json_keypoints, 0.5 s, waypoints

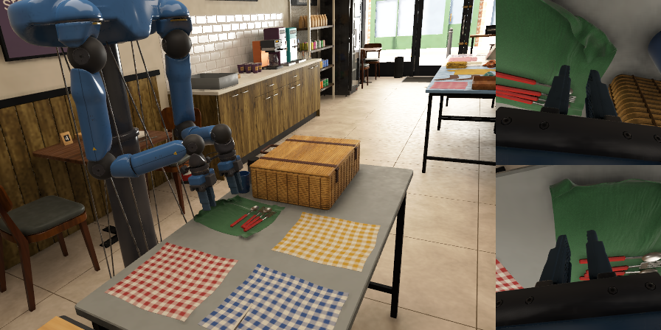R 357 -61 865, 16 0 -99, -1 100 0, 24. L 380 91 866, 20 1 -98, -2 100 0, 24. Base. Camera 1115 -1030 1451, -49 80 -34, 87 49 -7
{"right": {"points": [338.2, -61.0, 983.5, 357.2, -83.0, 865.0, 356.8, -38.9, 864.9]}, "left": {"points": [356.4, 90.3, 983.5, 379.6, 113.1, 865.9, 380.4, 69.1, 865.8]}, "base": [0.0, 0.0, 0.000]}

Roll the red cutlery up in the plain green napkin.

{"right": {"points": [469.8, -78.2, 991.0, 482.1, -102.0, 871.5, 477.6, -53.2, 871.4]}, "left": {"points": [493.7, 94.8, 992.4, 503.3, 120.4, 873.0, 508.0, 71.7, 873.0]}, "base": [0.1, -0.2, 0.000]}
